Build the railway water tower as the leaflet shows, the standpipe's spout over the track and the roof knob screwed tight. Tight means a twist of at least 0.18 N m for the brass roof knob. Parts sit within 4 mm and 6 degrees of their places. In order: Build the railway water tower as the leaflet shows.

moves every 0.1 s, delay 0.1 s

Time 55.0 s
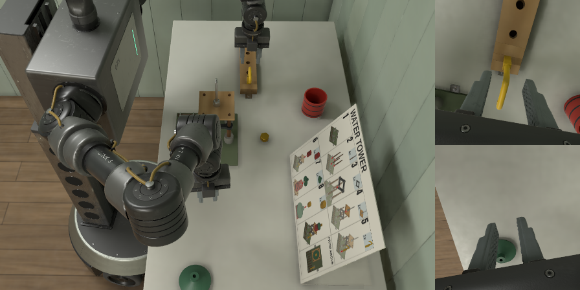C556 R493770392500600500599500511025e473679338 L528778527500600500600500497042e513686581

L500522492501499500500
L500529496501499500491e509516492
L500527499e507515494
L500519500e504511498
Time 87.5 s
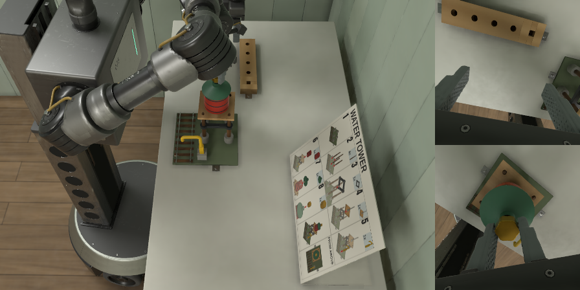C556 R499746477500600500570500429028e493660417 L515755540500600500499500400095e494668595

hold
hold
R500501500500498500512
R501501500500492500500
R501501500500472499500
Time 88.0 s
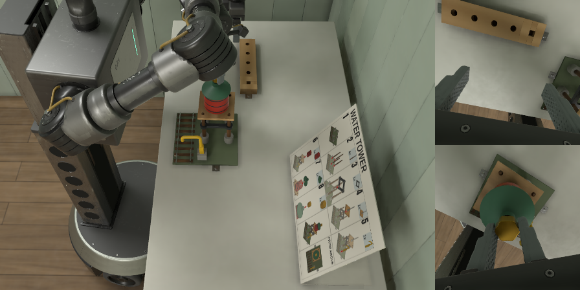C556 R499746477500600500567500426028e494660417 L515755540500600500499500400095e494668595

R500500500500452499500e493490501
R499499500500441500500
R499499500500440500500
R500500500500441500500e492489503
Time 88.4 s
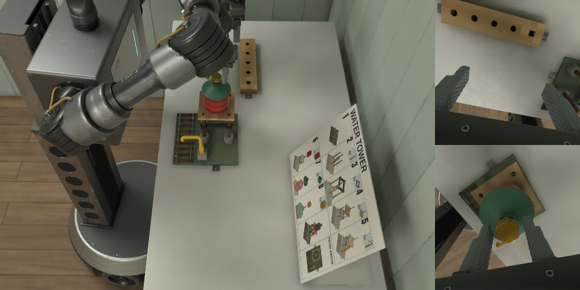C556 R499746477500600500596500474040e492657417 L515755540500600500499500400095e494668595

R501500499499440500500
R500500500499439500500
R499500500500439500500
R500500500500440500500e491489502
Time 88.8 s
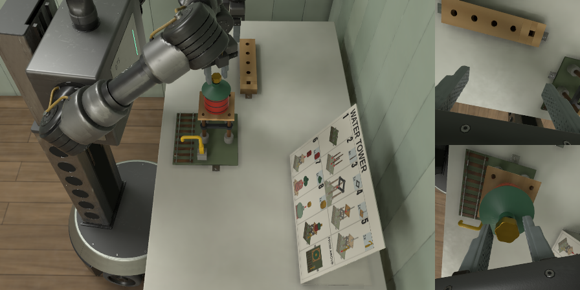C556 R499746477500600500584500555040e489653419 L515755540500600500499500400095e494668595

R500499499500440500500
R500499499500440500500
R500500500500440500500
R500500500500440500500e490489505
